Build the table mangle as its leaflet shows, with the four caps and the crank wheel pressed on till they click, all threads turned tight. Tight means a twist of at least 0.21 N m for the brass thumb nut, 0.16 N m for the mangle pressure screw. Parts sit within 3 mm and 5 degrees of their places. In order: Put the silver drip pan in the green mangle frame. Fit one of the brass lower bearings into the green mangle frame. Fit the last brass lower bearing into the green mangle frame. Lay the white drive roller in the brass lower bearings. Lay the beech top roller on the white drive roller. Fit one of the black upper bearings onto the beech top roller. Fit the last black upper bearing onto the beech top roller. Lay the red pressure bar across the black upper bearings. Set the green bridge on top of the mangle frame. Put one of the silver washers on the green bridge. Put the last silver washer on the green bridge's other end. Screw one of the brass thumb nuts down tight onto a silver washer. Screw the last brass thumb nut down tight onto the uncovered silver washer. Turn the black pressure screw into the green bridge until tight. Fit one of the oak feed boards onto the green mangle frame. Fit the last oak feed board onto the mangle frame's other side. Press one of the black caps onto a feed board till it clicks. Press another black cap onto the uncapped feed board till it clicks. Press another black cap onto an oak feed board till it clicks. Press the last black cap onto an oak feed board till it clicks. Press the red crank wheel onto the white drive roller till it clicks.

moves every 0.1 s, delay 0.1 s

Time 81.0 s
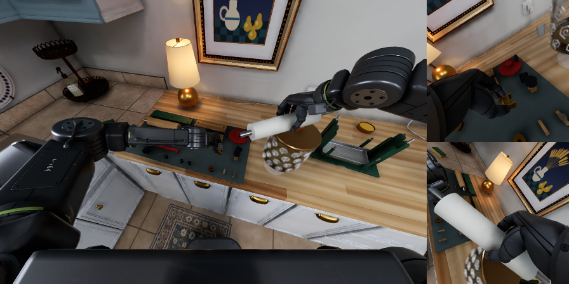C552 R554576329498600500468500595044t513511605i518567606m504567606r489567602l477565591e619538265 L503634349524597495478501402019t514483605i519454605m506449606r492465548l482465543e414572307 E500552

L461452523500479501500t500485497
L461451523501480501500e497470503
L460451523501480502500
L460451523501479502500
Re507511485 L461452523500479502500e505465504
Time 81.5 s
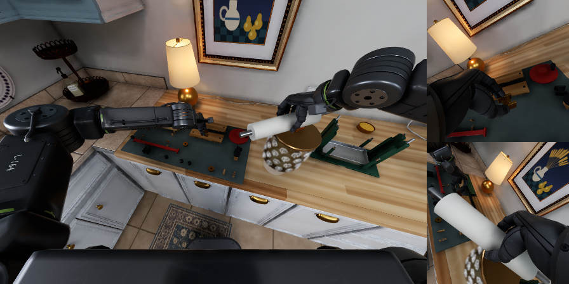C552 R554576329498600500468500595044t513511605i518567606m504567606r489567602l477565591e619538265 L487613359522598504508502400019t514483605i519454605m506450605r492465547l482465543e405561304 E500552

L461452523500479502500e508454504
L461451523501479502500e512443503
L460451523501479502500e516439501
L461451522501479502500e520438499
L462452522501480502500e524440497
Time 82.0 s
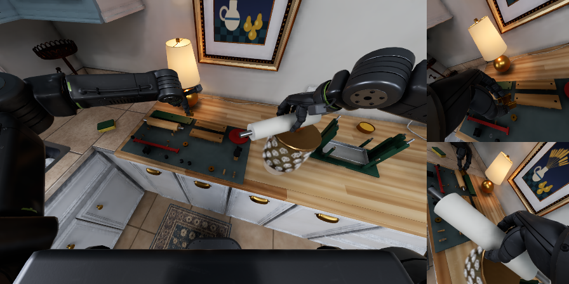C552 R555577329498600500468500595044t513511605i518567606m504567606r489567602l477565591e619538264 L471593368518598511537503407019t514483605i519454605m506450605r492465547l482465543e402543302 E500552

L464454521501481502500t499484496r499499500e526447497
L469462518501484501500e526458498
L476471514500488501500e525467499
Rt500531491m500490497l499497501 L485483508500492501500e523478502
hold
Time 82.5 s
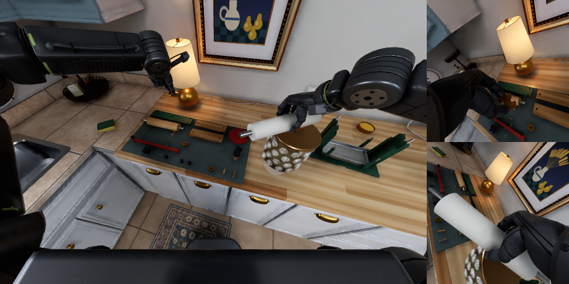C552 R555577329498600500468500595044t513511605i518567606m504567606r489567602l477565591e619538265 L458577376513598515558505418018t513483604i519454605m506449606r491464547l481465543e406524298 E500552

hold
Rm500491498l500499500
hold
hold
Lt499485497i500504499
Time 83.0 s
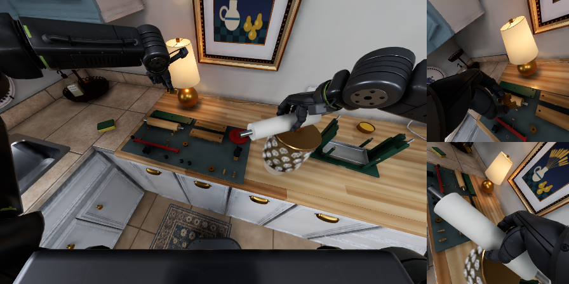C552 R555576329498600500468500595044t512510604i518567606m504567606r489567602l477566592e619538265 L457575376512598515560505420019t513483604i519454605m506450606r491464547l481465543e407522298 E500552

hold
R497499503
hold
R497500503
hold
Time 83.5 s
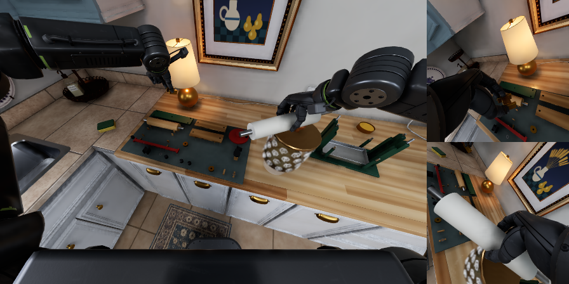C552 R554576330498600500468500595044t512510604i518567606m504567606r489567602l477566592e619538265 L457575376512598515560505420018t512484604i520455605m506449606r491464547l481465543e407522298 E500552

hold
hold
hold
B499497500
B499494500
B498490500
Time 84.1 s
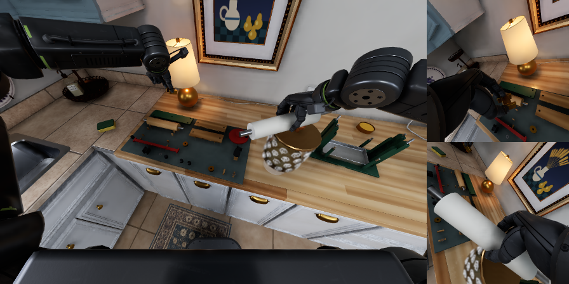C552 R555577330498600499468500595044t512510604i518567606m504567606r489567602l477566592e619538265 L458575376512598515560505420018t512484604i520455605m506449606r491464547l481465543e407522298 E500552

B497485499
B495480499
Lt501484497i499502499m499511495 B494477499
B494474499
B493471499
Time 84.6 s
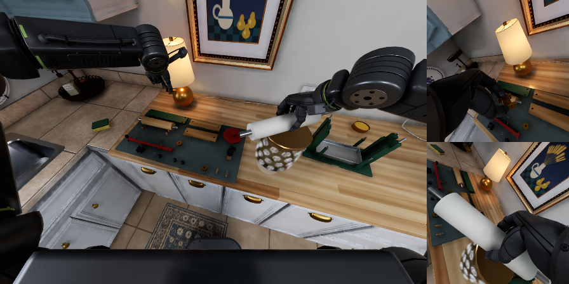C552 R554577329498600500468500595044t512510604i518567606m504567606r489567602l477566592e617537264 L457575375512598515560505420018t513483604i520455605m506449606r491464547l481465543e404522296 E500552

B492467499
B492464499
B492461500
R498498498 B491458500
B490455500
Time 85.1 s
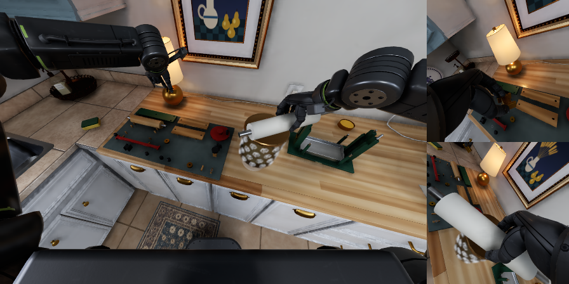C552 R554577329498600499468500595044t512510604i518567606m504567606r489567602l477566592e616537264 L457575375512598515560505420018t513483605i520454605m506449606r491464547l481465543e403522296 E500552

B489453500
B488451500
B488448499
B488446500
B487444501
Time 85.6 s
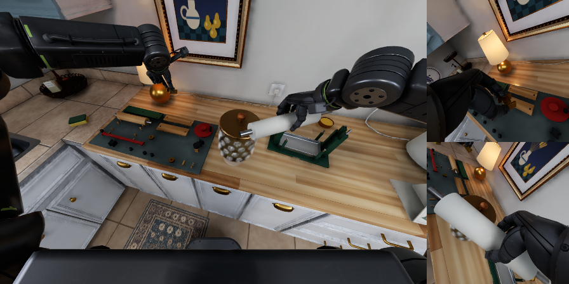C552 R556575331499600500468499595044t512510604i518567606m504567606r489567602l477566592e620538269 L459574377513598516560505420018t513483605i520454605m506449606r491464547l481465543e408522302 E500552

B487442500
B488440500
B487439500
B486438499
B485437499
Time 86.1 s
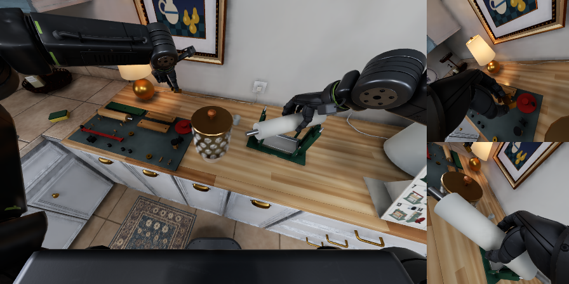C553 R560577329498600499468501595044t512511604i518567606m504567606r489567602l476566592e624540258 L464576375512598515560505420018t513483605i520454605m506449606r491464547l481465543e414520296 E500552

Rt499531492i499483496r501496500l501498500 B485437499
B485437500
B486436500
Lt499485497m499512494 B486436500
B486437500
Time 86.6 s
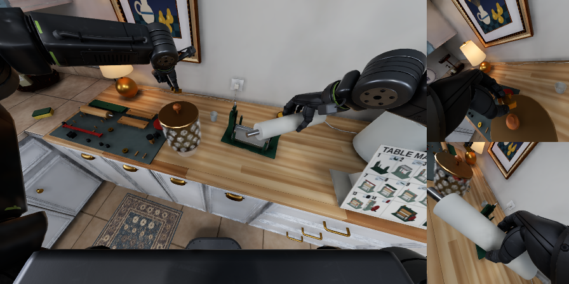C552 R560576329498600499468500595044t511510604i517567605m504567606r490568602l477566592e624540260 L463575376512598515560505420018t513483605i520454605m506449606r491464547l481465543e413520299 E500552

L499497495 B486437500
B486438500
B486439500
B486441499
Rt501532492m501491498l500498500 B487442499
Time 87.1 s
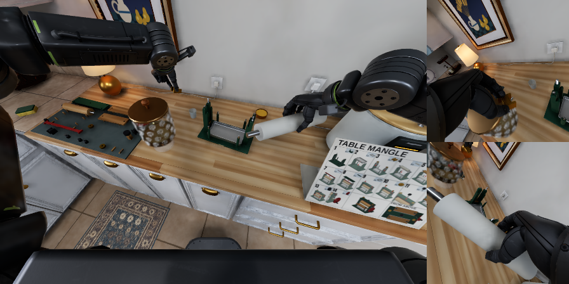C552 R560576329498600500468500595044t511510604i517567605m504567606r490568602l477566592e624540261 L463575376512598515560505420019t513483605i520454605m505449606r491464547l481465543e413520299 E500552

B487444500
B488446500
B488448500
B489450500
B489453500
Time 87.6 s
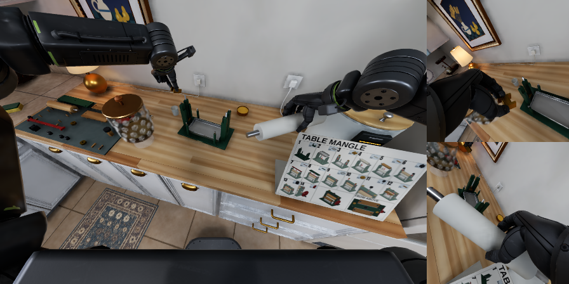C552 R560576329498600499468500595044t511510604i517566605m504567606r490568602l477566592e624540260 L463575375512598515560505420019t513483605i520454605m505449606r491464547l481465543e413520298 E500552

Rt502532492i500484497r500496500 B490455500
B491458500
B491461500
B492465500
B493468500
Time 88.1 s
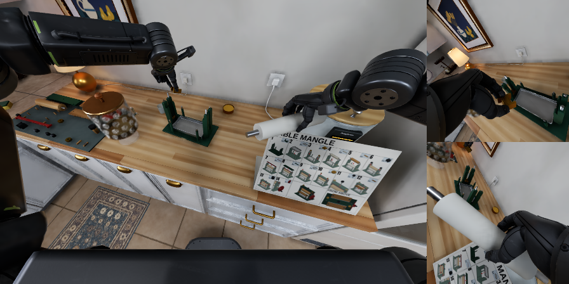C552 R560576329498600499468500595044t512510604i517567605m504567606r490567602l477566592e625540260 L463575375512598515560505420019t513483605i520454605m505449606r491464547l481465543e414520298 E500552

B493472500
B494475500
B495478500
B496482500
B497486500
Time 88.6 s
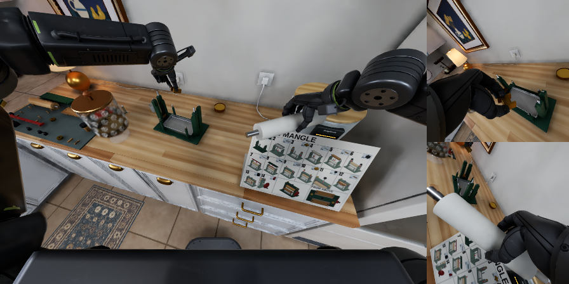C552 R560576329498600499468500595044t512510604i517567605m504567606r490567602l477566592e626540260 L463575376512598515560505420019t513483605i520454605m505449606r491464547l481465543e415520298 E500552

B498490499
B499494500
Rt503532492m500491498
hold
hold
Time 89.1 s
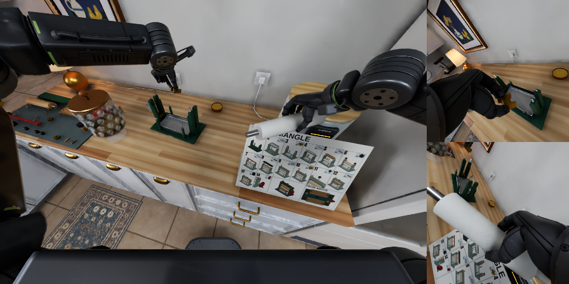C552 R560576329498600499468500595044t512510604i517567605m504567606r490567602l477566592e627540260 L463575375512598515560505420019t513483605i520454605m505449606r491464547l481465543e416520298 E500552

hold
hold
hold
hold
hold
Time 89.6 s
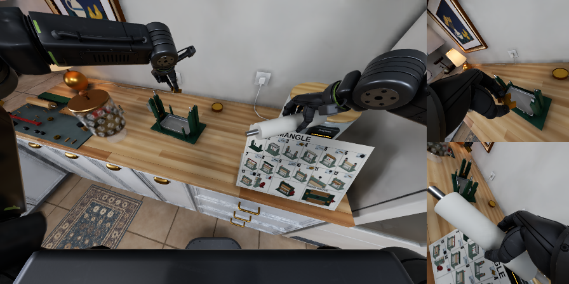C552 R560576329498600499468500595044t513510605i517567605m504567606r490567602l477565592e627540259 L463575375512598515560505420019t513483605i520454605m505449606r491464547l481465543e416520298 E500552

hold
L500499503501496498500t498485497
L503499508501491496500
L507499514502486494500e522500510
Rt500532492r500496499l500498500 L509499518503482492500e529498511
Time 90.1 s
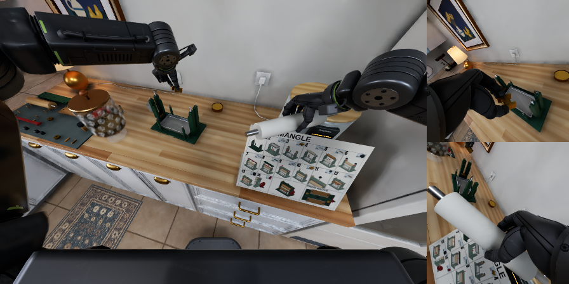C552 R560576329498600499468500595044t513510605i517567605m504567606r490567602l477565592e627540260 L464575377514598517564504424019t512483605i520454605m505449606r491464547l481465543e418520299 E500552

L510499520503480491500e532500512
L511499520503479491500
L510500520503479491500
L510504520504479491500
L508518519504481492500
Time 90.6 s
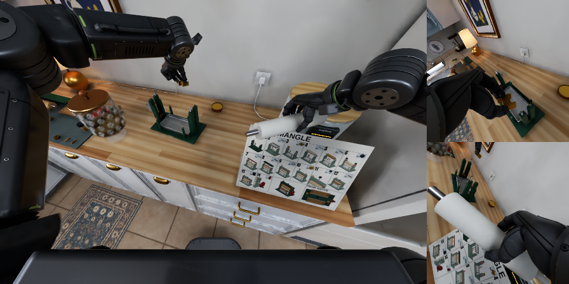C552 R560576329498600499468500595044t513510605i517567605m504567606r489567602l477565592e627540259 L469575387520595525584497446019t512483605i520454605m505449606r491464547l481465543e430521304 E500552

L507535516503484493500
L505550511502488495500
L503559506502492497500t501485496i500502499
L501562503502495498500
L500559501501496498500
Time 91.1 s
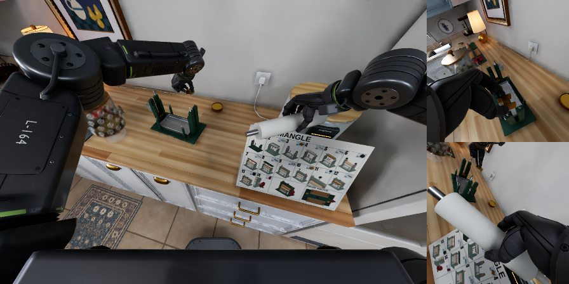C552 R560576329498600499468500595044t513510605i517567605m504567606r489567602l477565592e627540259 L472592393521592532593491463019t512483604i520454605m505449606r491464547l481465543e439532310 E500552

L500549500
L500536499501498499500
L499521499
hold
Rt499532492 L499503498
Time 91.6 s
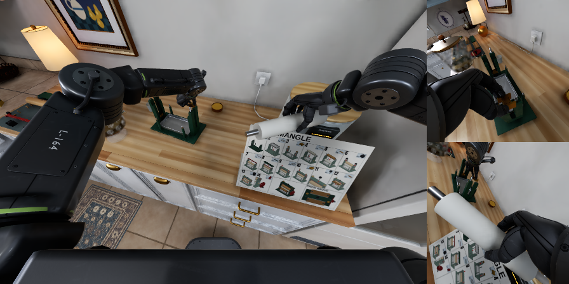C552 R560576329498600499468500595044t513510605i517567605m504567606r489567602l477565592e627540259 L472610394522592534594490466018t513483604i520454605m505449606r491464547l481465543e442544312 E500552

Le504500500
hold
hold
hold
hold
hold
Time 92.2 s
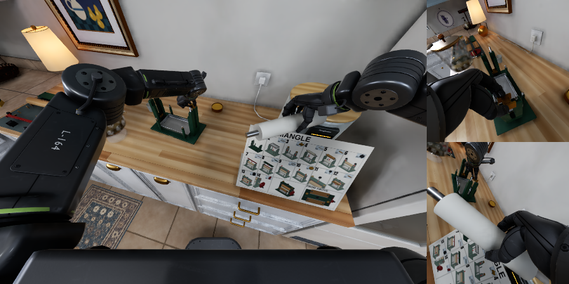C552 R560576329498600499468500595044t512510605i517567605m504567606r489567602l477565592e627540259 L472611394522592534594490466018t513483604i520454605m505449606r491464547l481465543e442545313 E500552

hold
L498497497
L499496496
Lt500485497m499513493
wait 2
L498503497502501501500
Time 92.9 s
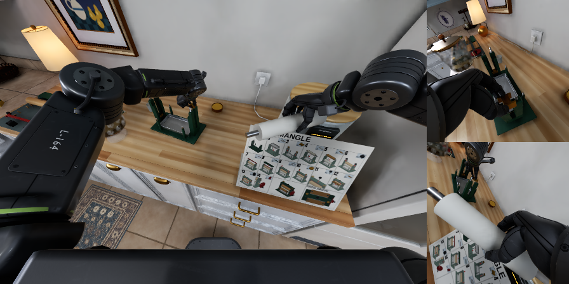C552 R560576329498600499468500595044t512510605i517567605m504567606r489567602l477565592e627540259 L473610394522592534594490466019t513483604i520454605m505449606r491464547l481465543e442544312 E500552

L498507498503502503500
L498512498504502504500
L498514499504502504500
L498516499
L498516499e501519501
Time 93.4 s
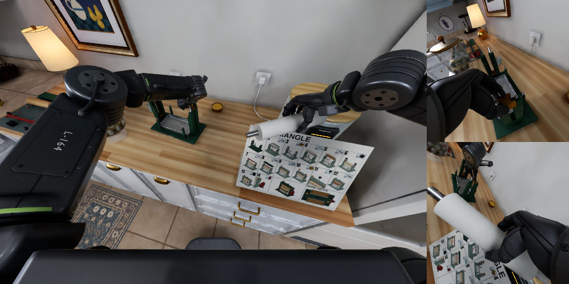C552 R560576329498600499468500595044t512510605i517567605m504567606r489567602l477565592e627540259 L472613394519591537593495464019t513483604i520454605m504450605r491464547l481465543e442546313 E500552

L498517498503500499500e497520501
L498519497504500498500t500484496i498507497m500506498e494519500
L498520496507500496500e489517500
L497517495509500494500
L497518495511500493500
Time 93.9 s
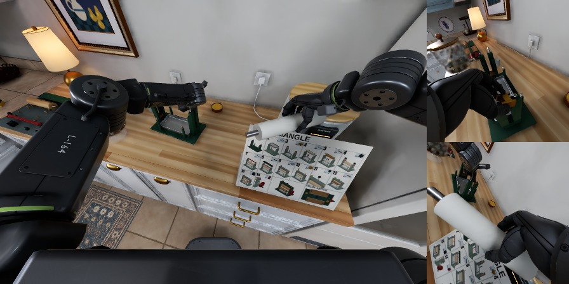C552 R560577329498600499468500595044t512510605i517567605m504567606r489567602l477565592e627540260 L472616396520588543593498463019t516483604i522451605m504451604r491464547l481465543e440550314 E500552

L497518495511500493500e486517498
L497519495511500494500e485522497
L497521495510500494500e485525496
L497529496508500495500e490532496
L497539496505500496500e496538496
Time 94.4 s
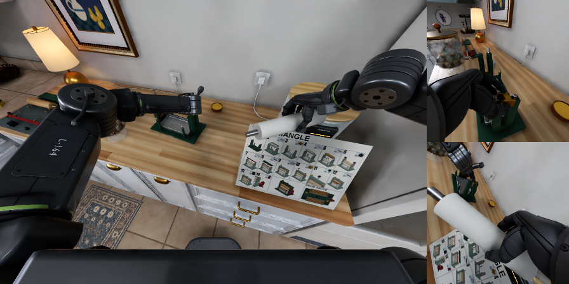C552 R560576330498600499468500595044t512510605i517567605m504567606r489567602l477565592e626540261 L472617396527576559593497462020t517482604i524449606m504450605r491464547l481465543e432555313 E500552

L498536499e499540494
L498538497t499489498m500505499e502543492
L497541495i500501501m500507498e506545491
L496541494t497492499i500501501m500509497e508544489
L496539495t496491498i499503500m500510496e511540489
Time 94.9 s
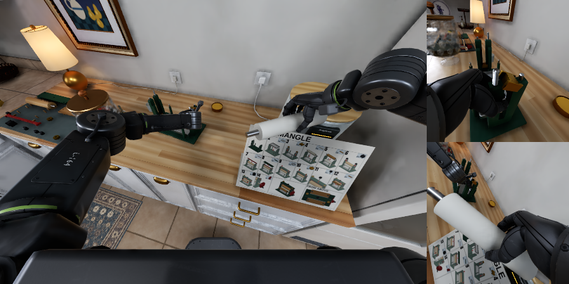C552 R560576329498600499468500595044t512510605i517567605m504567606r489567602l477565592e627540259 L472633395529572562592496462006t517474603i519459603m505453605r491464547l481465543e432571309 E500552

L497536495i499506498e512535489
L498529495e511528491
L498521495e509520493
L498513495
hold
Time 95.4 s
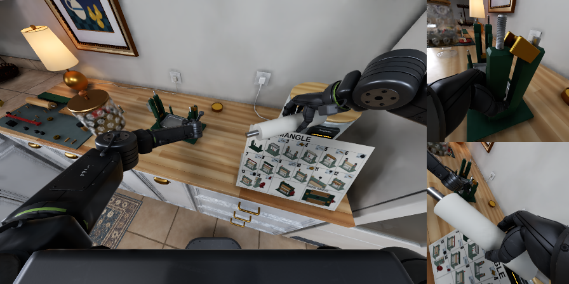C552 R560576329498600499468500595044t512510605i517567605m504567606r489567602l477565592e627540259 L472646395529572562592495462007t517476604i520458604m506455604r491464547l481465543e436584305 E500552

Lt496488497i498504499m498507497
hold
hold
L498499498
hold
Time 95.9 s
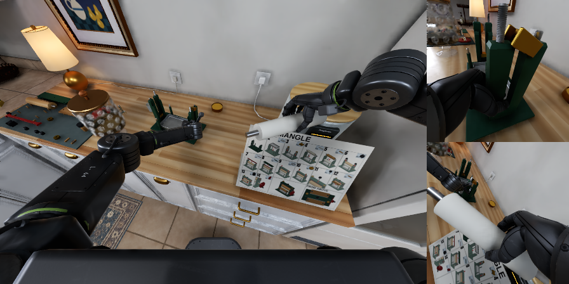C552 R560576329498600499468500595044t512510605i517567605m504567606r489567602l477565592e627540259 L472647395530572563592496462008t517476604i520456605m505454605r491464547l481465543e436585305 E500552

Rt501532492m500491498
L498499497
L499499498
hold
hold
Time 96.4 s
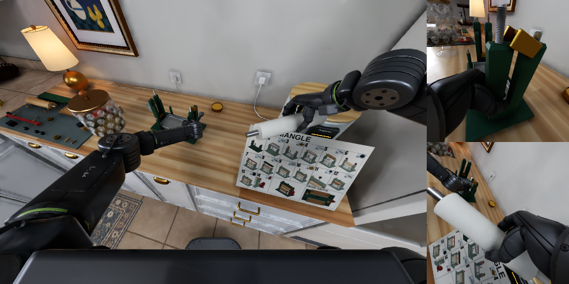C552 R560576329498600499468500595044t512510605i517567605m504567606r489567602l477565592e627540259 L472647395529572563592495462008t515476604i520457605m504454605r491464547l481465543e437585305 E500552

hold
hold
L499499498
hold
Lt496489496
hold
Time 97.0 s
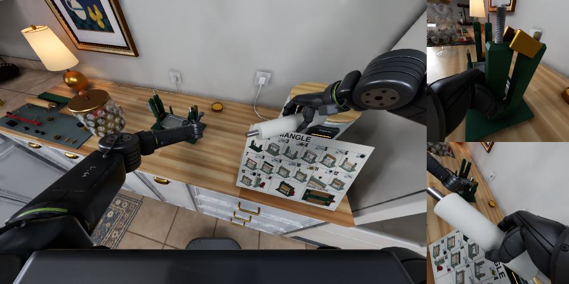C552 R560576329498600499468500595044t512510605i517567605m504567606r489567602l477565592e627540259 L472647395529572563592495462007t515476604i519457605m504454605r491464547l481465543e437585305 E500552

Lt498493498i499503499m500505498
Lt500499500i500501500m500501500
Lt500501500i500499500m500499500
Lt500501500i500499500m500498500
Lt500502500i500498499m500498499
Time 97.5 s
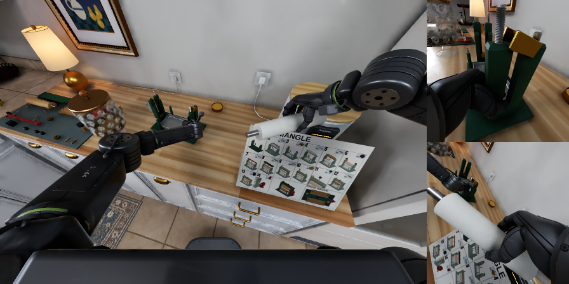C552 R560576329498600499468500595044t512510605i517567605m504567606r489567602l477565592e627540259 L472647395529572563592495462010t515477604i520456606m504453605r491464547l481465543e437585305 E500552

Lt500503500i500497500m500498500
Lt499507500i500489500m500489500r500501502l500501502
Lt499512500i501482500m500481500r500502503l500501503
Lt498514500i500480499m501482499r501503504l501502505
Lt498511500m501490500r500501505l500501503
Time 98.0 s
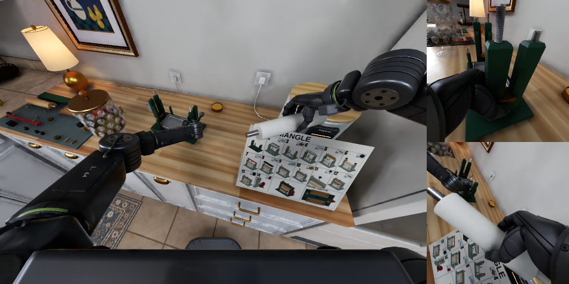C552 R560576329498600499468500595044t512510605i517567605m504567606r489567602l477565592e627540259 L472647395529572563592495462028t514485604i520445605m504442605r491465549l481466544e437585305 E500552

Lt499502500i499495500m501498500l500500502
Lt500497501r500499503l500500501
L499498497t500494501i500501501r500500502l501500501
L500495494t500495500r500500502l501500501e497504498
L501488492l500500501e492503497
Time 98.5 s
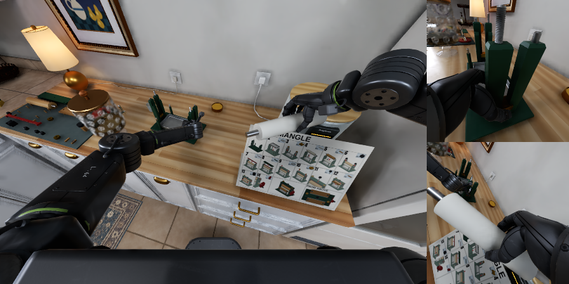C552 R560576329498600499468500595044t512510605i517567605m504567606r489567602l477565592e627540259 L472647395529572563592495462045t513491605i519433605m505433605r492466554l482467548e437585305 E500552

L501477492l500500501
L500467494
L499460497
L499458498
L499457498e488478505
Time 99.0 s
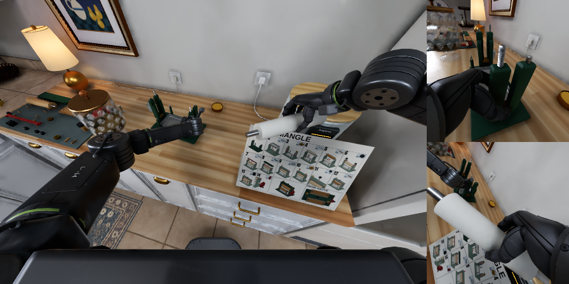C552 R560576329498600499468500595044t512510605i517567605m504567606r489567602l477565592e627540259 L473637393529572563592496462042t513488604i520433606m505433605r491466556l482467549e432583305 E500552

L499462498498500500500
L499473499496500501500
L499483499494500503500e504485506
L500490500494500503500e508489506
Rm500491498l499497500 L500493500494500503500e509492505
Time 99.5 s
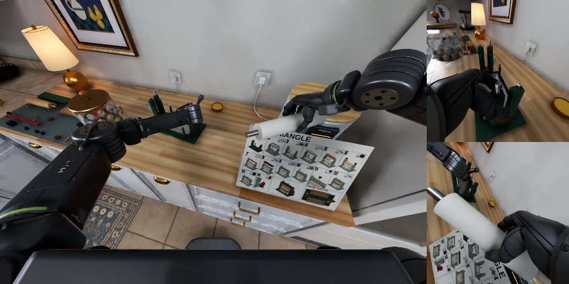C552 R560576329498600499468500595044t512510605i517567605m504567606r489567602l477565592e627540259 L473624393528575560592495462042t513488604i520433606m505433605r491466556l482467549e428575307 E500552

L499495500494500503500e508492504
L499495500494500503500e509494504
L499495500494500503500
L499495500494500503500
L500495499494500503500
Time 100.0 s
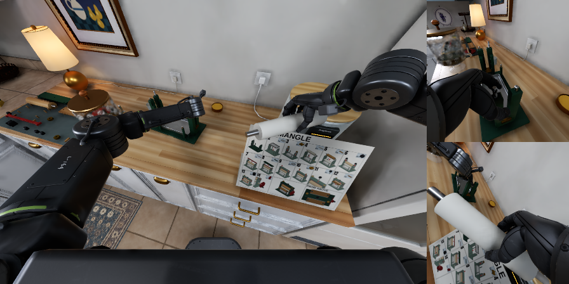C552 R560576329498600499468500595044t512510605i517567605m503567606r489567602l476565592e627540259 L473622394525581553593496463042t513488604i520433606m505433605r491466556l482467549e431572309 E500552

L500495499494500503500
L500495499494500503500
L499495500494500503500e513491505
L500495500494500503500e513486505
L500495500494500503500e514487505
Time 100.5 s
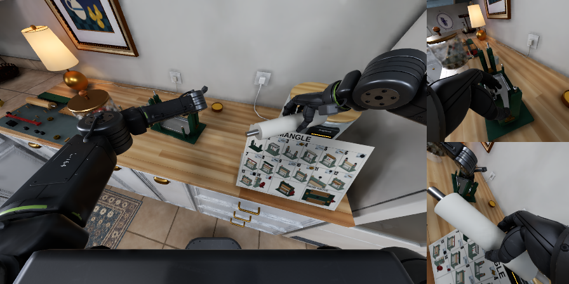C552 R560576329498600499468500595044t512510605i517567605m503567606r489567602l476565592e627540259 L473620394521587545593497463042t513488604i520433606m505433605r491466556l482467549e435569310 E500552

Rt501532491l501497500 L499494500494500504500e514489504
L499494499494500503500e515491505
L499495500494500503500e514491503
L499496499495500503500e515492504
L499497499
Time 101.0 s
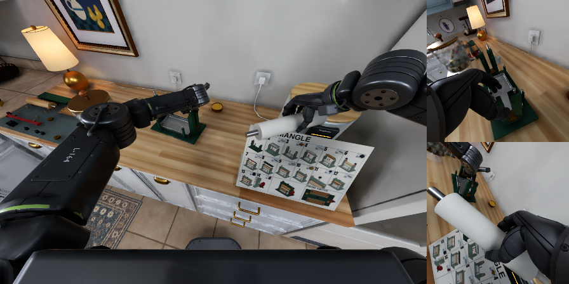C552 R560576329498600499468500595044t512510605i517567605m503567606r489567602l477565592e627540259 L473619394517591537593498463042t513488604i520433606m505433605r491466556l482467549e439564312 E500552

hold
hold
L499499498
hold
L499498498
L499490498
